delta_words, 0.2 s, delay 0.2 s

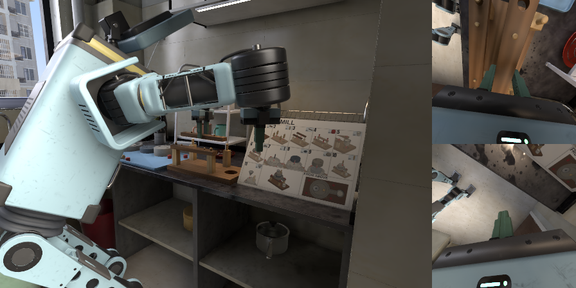R 134 162 773, 1 100 0, 99 -1 13, 0. L -60 193 1189, -1 100 -1, 59 1 81, 35. Base. Camera 363, 0 19 98, 100 -1 0

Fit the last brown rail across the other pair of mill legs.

R right 0 open 1 L right 8 down 1 away 12 close 10 B500500500
